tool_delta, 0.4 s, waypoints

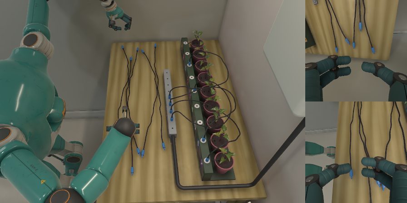R -127 897 566, -14 84 53, 99 11 7, 18, tips 0 -18 129, 12 17 131, -12 17 131. L -161 841 1161, 31 94 13, -95 30 11, 18, tips 0 18 129, 12 -17 130, -12 -17 130. Base. Camera 1009, 0 78 62, 100 1 0

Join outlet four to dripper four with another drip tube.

R443473517499446479499t500500500i500500500m500500500 L477552579470503481499t500500500i500500500m500499500 B500500500
